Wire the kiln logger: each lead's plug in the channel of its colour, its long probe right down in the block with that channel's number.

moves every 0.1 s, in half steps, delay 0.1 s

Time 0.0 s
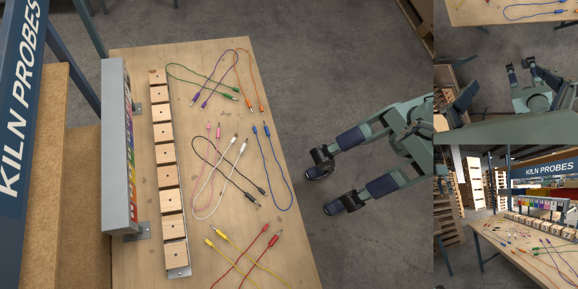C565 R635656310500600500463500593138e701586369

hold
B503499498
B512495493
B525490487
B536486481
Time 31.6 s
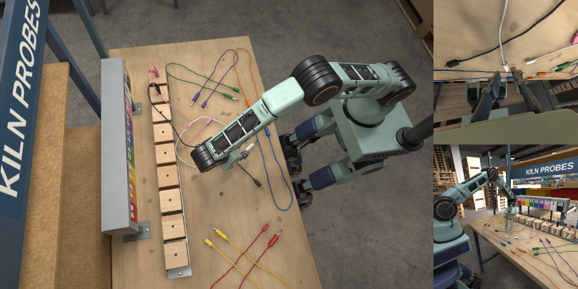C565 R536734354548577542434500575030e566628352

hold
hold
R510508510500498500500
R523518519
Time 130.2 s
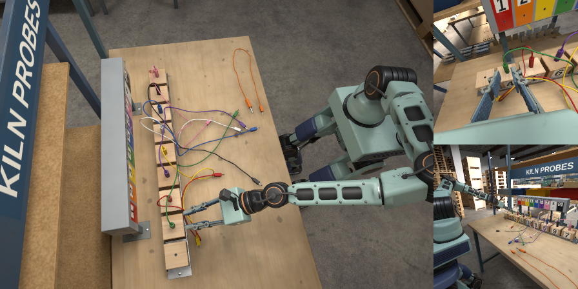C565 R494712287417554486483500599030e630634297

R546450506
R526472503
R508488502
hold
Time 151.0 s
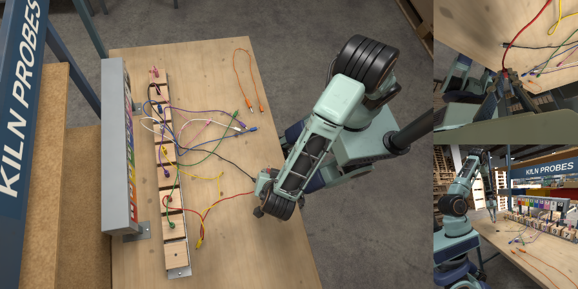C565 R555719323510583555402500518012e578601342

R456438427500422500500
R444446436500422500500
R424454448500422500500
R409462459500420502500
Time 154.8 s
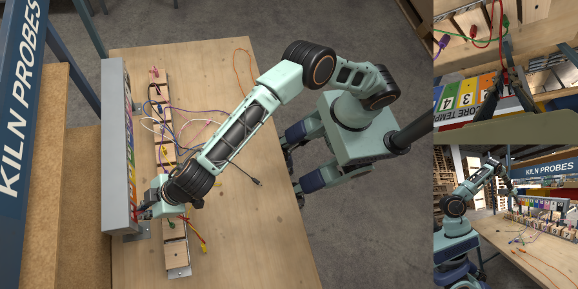C565 R459697289446584491516500401012e557617355

hold
R490502500
R504500502e508484514
R506498502
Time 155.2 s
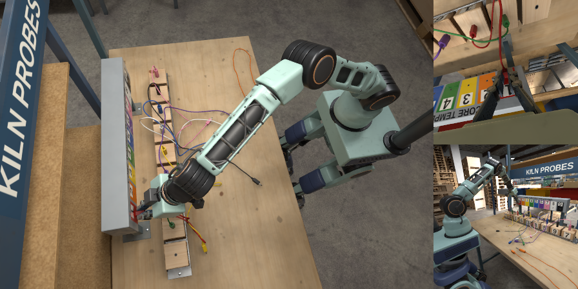C565 R459697289445583491516500401012e557617355

R506498502
hold
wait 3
R506498502500500500510
R506496502500500500505
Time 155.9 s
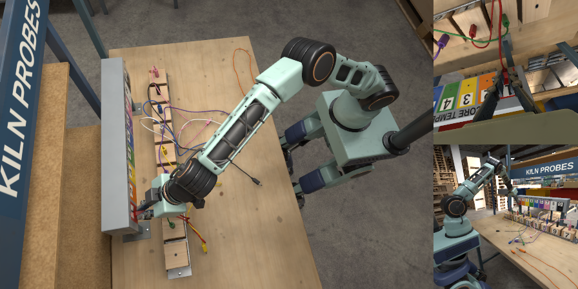C565 R459697289444583491516500401012e558616356

R512490502500502500515
R516482504
R532472505500500498513
R552464508
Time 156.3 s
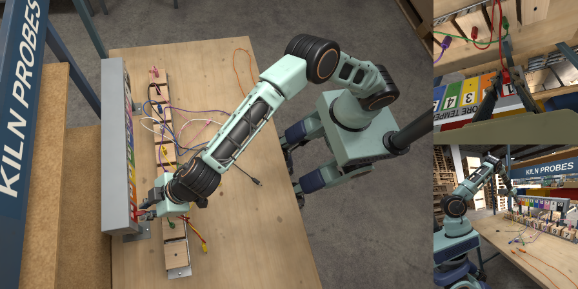C565 R461696290444583491516500401019e560613357

R568462508502508498500
R574468506502518494500
R566480498502532490500
R552492496500550484500
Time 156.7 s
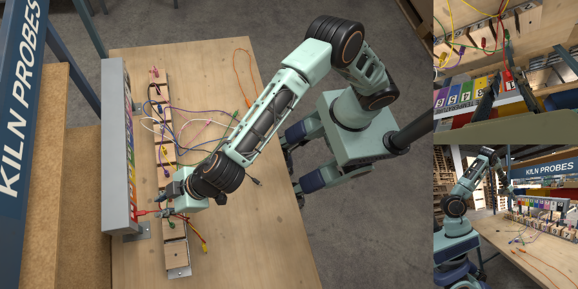C565 R475687292445584494510500400030e568603359

R538500489497562480500
R530506487495572478500
R524510487493576480500
R522510485491576480500
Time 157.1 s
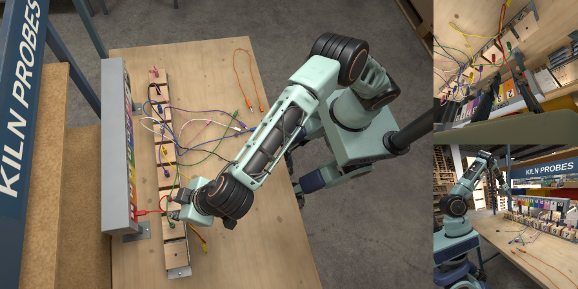C565 R484686290459590514467499406030e568608347

R522508487487574482500
R522508489486572484500
R524508491484574488500
R522508491482574491500
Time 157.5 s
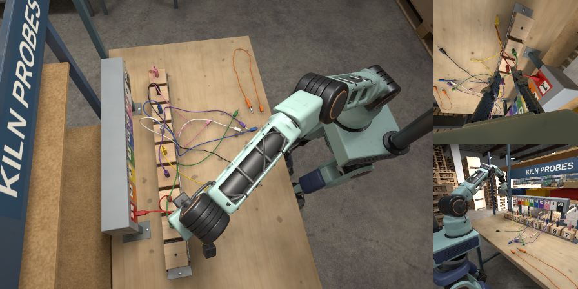C565 R489688287483596522421500439030e562623335

R522506491480572493500
R524506493480574495500
R524506491480574499500
R524506491478574501500e506446554
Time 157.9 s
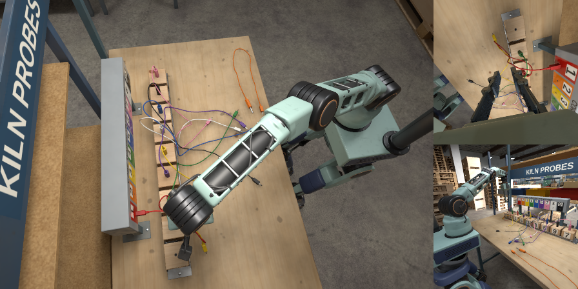C565 R493690286497599514401499483030e560626335

R526506491478574505500e516434560
R528506493478574507500
R530506489480574509500
R528506489482574513500
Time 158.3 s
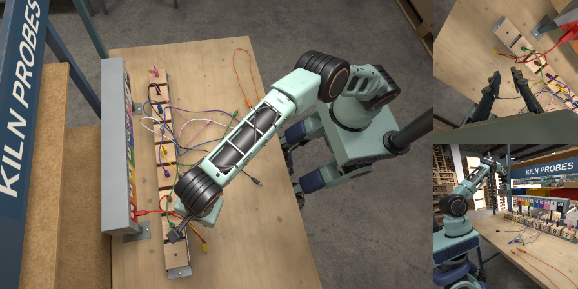C565 R499691284498600497410499544030e564613346

R524506489486574512500
R520508485492576510500
R513510480496576504500
R509512476498576500500
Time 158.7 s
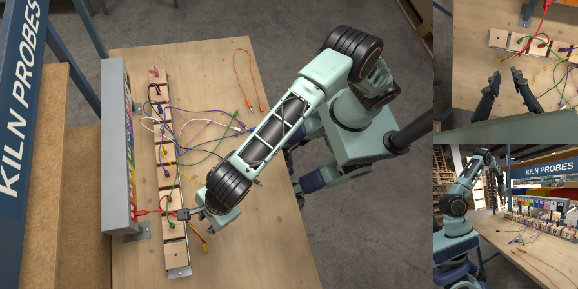C565 R505693281485599492448500586030e574602348

R507512476500576498500
R505512476502578496500
R503512474500578496500
R501512476500578496500
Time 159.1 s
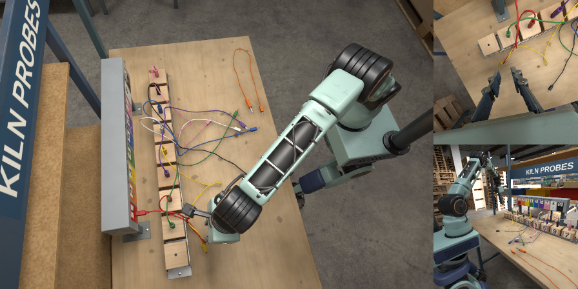C565 R506695276484599500504500600030e576605337

R501512476498576496500
R503514474498578496500
R503514478498576498500
R501516478498574498500
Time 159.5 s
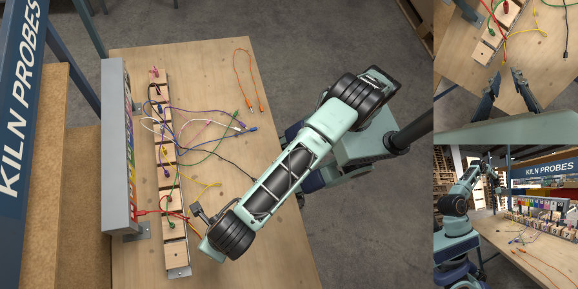C565 R507698270490599507558500581030e574615327

R497526482496564498500
R496542486496550498500
R492558494498532500500
R490574498498518500500
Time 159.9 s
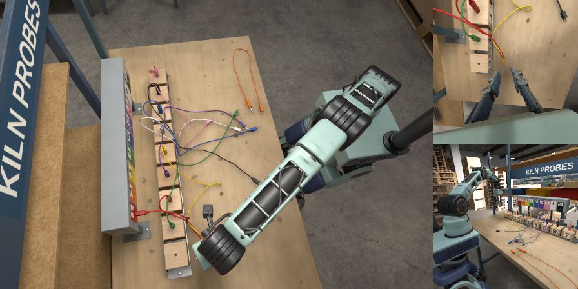C565 R507704266496600509589500545030e572624321

R488578504
R486574506
R490558504500500502500
R494542502
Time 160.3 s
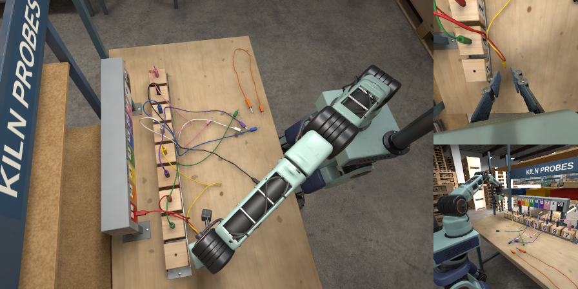C565 R505718267497600509593500538030e569632320

R496522502
R498508502
hold
hold
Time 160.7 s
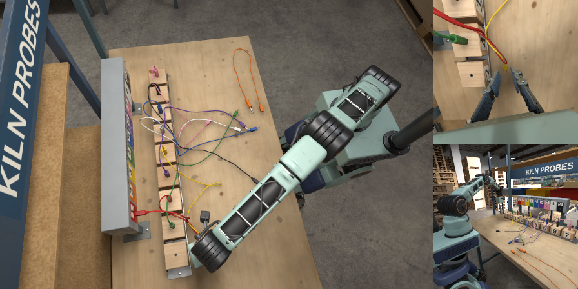C565 R503726267496600509593500538030e568634319

hold
hold
R500506500498500500500
R498514500496500498496
R496524500496500498500
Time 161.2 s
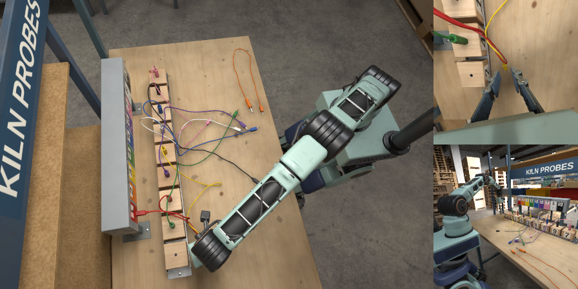C565 R503726267496600508593500538030e568634319

R496534502496502498500
R498540502496502498500
R498542502496500498500
R498540502e486518504
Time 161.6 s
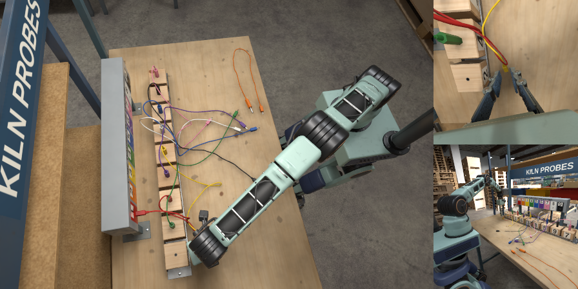C565 R503732267497600506593500537026e566636320

R500534502
R500524500
R500512500
R500504500
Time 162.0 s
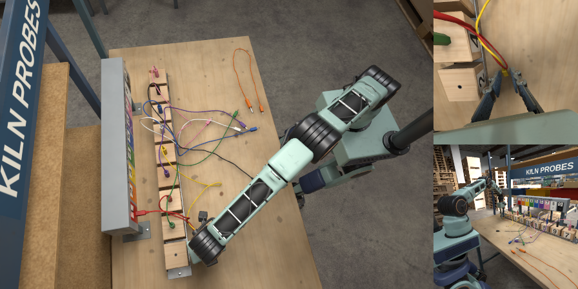C565 R502741268498600504593500537026e564640320

hold
hold
R500500500500500500474
hold
hold
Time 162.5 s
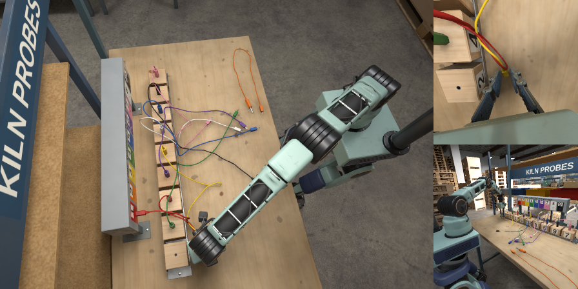C565 R502741268498600504593500537023e564640320

hold
hold
hold
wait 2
R500488500
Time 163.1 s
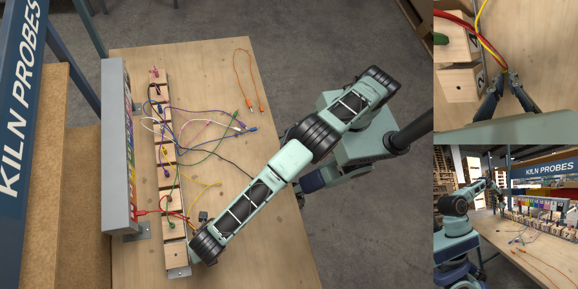C565 R502741268498600504593500537012e564640320

R502472502500502500500
R516454506498510498500
R532442509494518496500
R554432514488528496500
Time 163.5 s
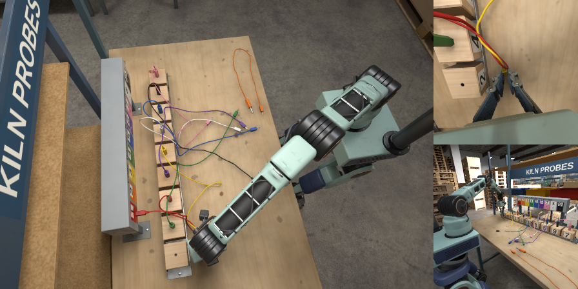C565 R504736268499600503594500534012e565635321

R575428522484540496500
R587432533480550497500
R587438545478554497500
R566440564478556499500
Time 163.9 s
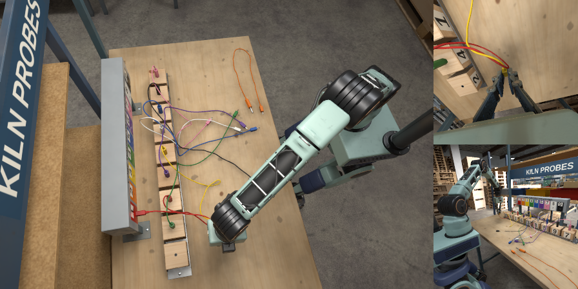C565 R519721273499600491600501506012e576610331

R544440581478556501500
R521440597478554503500
R503442608480556507500
R485446607482556509500
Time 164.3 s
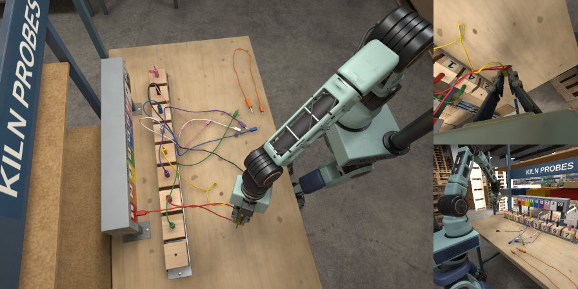C565 R529707290490596475593501464012e593589350

R471450597482556511500
R448460582484556514500
R428470564486554516500
R403480549489554518500
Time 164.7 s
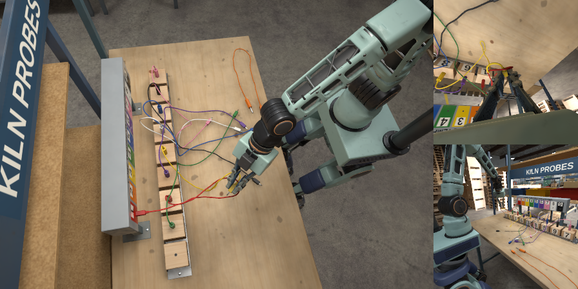C565 R522697311469590469570500429012e606581363

R389488537489554518500
R381494530491552520500e472522433
R379498524495546520500e469534405
R380504512498536516500e459548397
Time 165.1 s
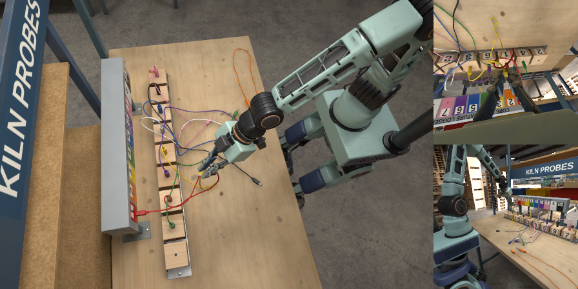C565 R499693320448582478536499407012e603583357

R382512504500526512500e447560404
R390518495500514508500e442566420
R404518487500506506500e442564440
R423514484e451552461
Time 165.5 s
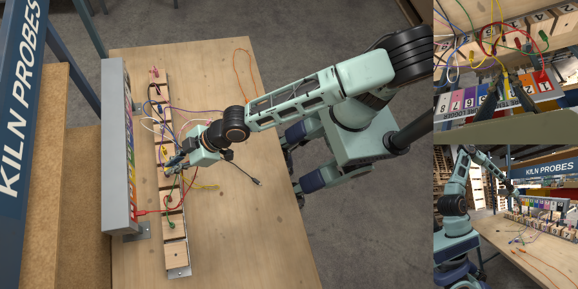C565 R474695322438578490516500401012e592595337

R444510488e459538481
R462504491e472524493
R478502493e484514496
R492500496e494506498
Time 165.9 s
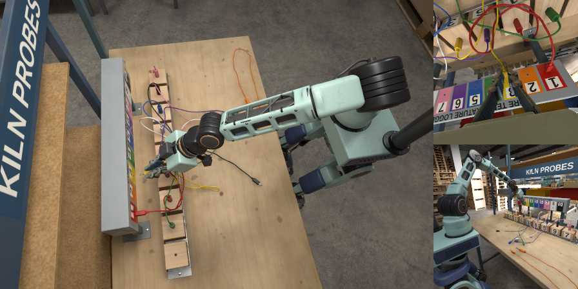C565 R461697320437577490515500401012e583604331

Re498502500
hold
R500502500
hold
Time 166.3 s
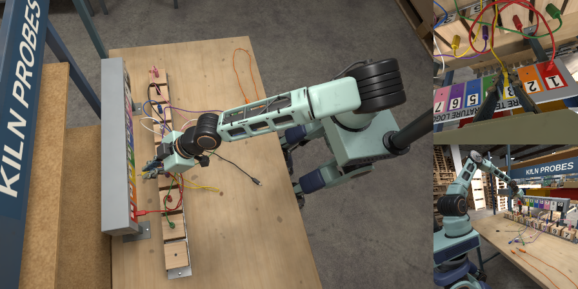C565 R460697319436577490516500401012e582605331

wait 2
R498500500
R496500498
R494500498
R490498498
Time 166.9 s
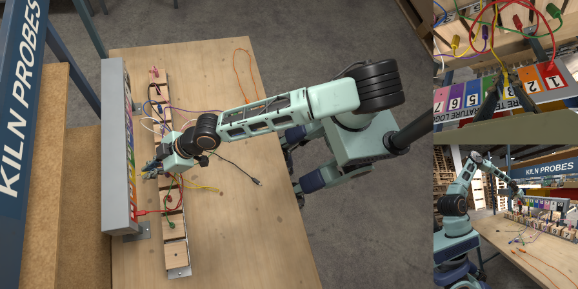C565 R459697319437577490516500401012e582605331

R486498498
R486498498
R488500498
R486500498
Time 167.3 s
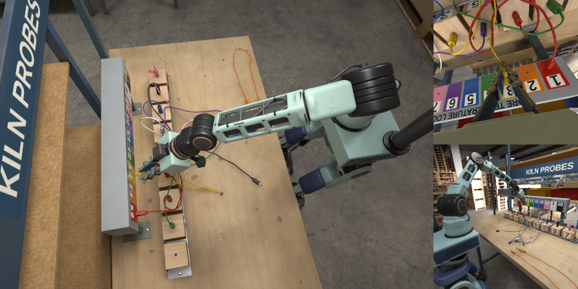C565 R457697319437577490516500401012e580607330

hold
hold
R494500498
R500500500
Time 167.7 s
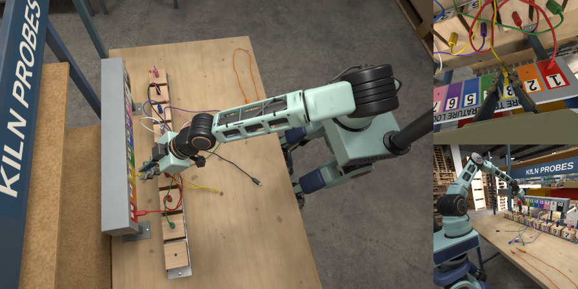C565 R457697319437577490516500401012e580607330

R506504502
R508500502
R498496500
R492498498
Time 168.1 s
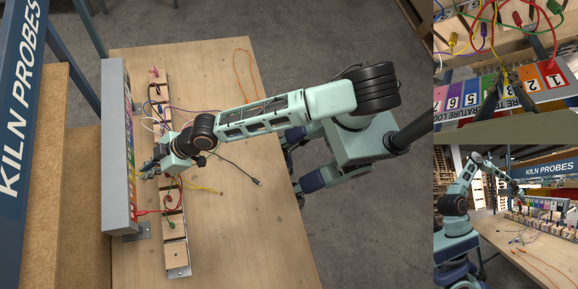C565 R458697319436576490516500401012e581606331

R490500498
R490500498
hold
hold
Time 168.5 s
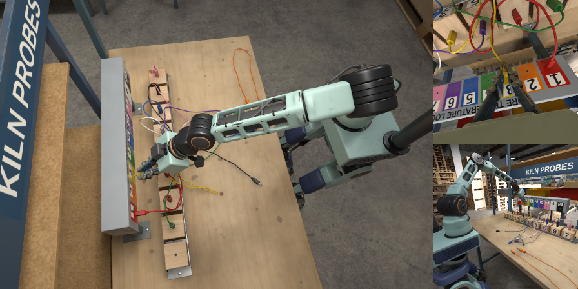C565 R456697319437577490516500401012e580607330

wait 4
R480502497
R466504495
R466506495
R466508495
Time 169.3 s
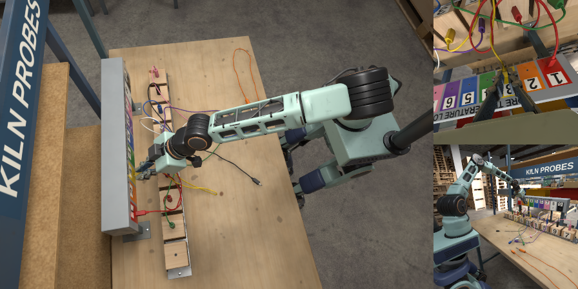C565 R455697318438578490516500401012e578609329

hold
hold
R490504498
R504500502
